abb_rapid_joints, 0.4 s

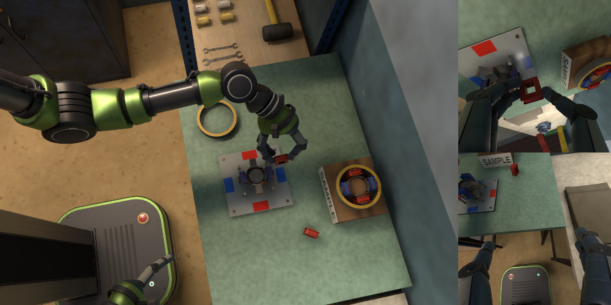R joints 2 -42 130 49 -61 59, 340 -154 129, 64 0 -77, 0 -100 0, 126, tips 0 -75 146, 12 74 147, -12 74 147. L joints 1 15 80 47 -52 150, 649 105 118, 12 -46 -88, 90 -32 29, 30, tips 0 19 143, 12 -29 147, -12 -27 150. Torso joints 772. Base. Camera 468 -118 982, 6 28 -96, 98 -20 0
T_ROB_R: MoveAbsJ [2.0,-42.3,130.1,49.1,-60.6,58.6], vmax, fine, tool0;
T_ROB_R: g_MoveTo 126.1;
T_ROB_R: Set_thumb [0.0,-74.9,145.6];
T_ROB_R: Set_index [11.5,73.7,146.7];
T_ROB_R: Set_middle [-11.5,73.7,146.7];
T_ROB_L: MoveAbsJ [1.2,14.8,80.3,46.8,-51.9,149.6], vmax, fine, tool0;
T_ROB_L: g_MoveTo 29.6;
T_ROB_L: Set_thumb [0.0,18.6,143.5];
T_ROB_L: Set_index [11.5,-29.3,146.5];
T_ROB_L: Set_middle [-11.5,-26.9,149.6];
Set_torso [772.4];
Set_base [0.0,0.0,0.0];

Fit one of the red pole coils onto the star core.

T_ROB_R: MoveAbsJ [1.9,-42.2,130.1,49.0,-60.7,58.7], vmax, fine, tool0;
T_ROB_R: Set_index [11.5,73.6,146.8];
T_ROB_L: MoveAbsJ [7.3,7.9,83.6,50.7,-57.3,144.7], vmax, fine, tool0;
T_ROB_L: g_MoveTo 14.7;
T_ROB_L: Set_thumb [0.0,10.4,140.7];
T_ROB_L: Set_index [11.5,-29.4,146.8];
T_ROB_L: Set_middle [-11.5,-12.7,146.1];
Set_base [0.1,0.0,0.0];
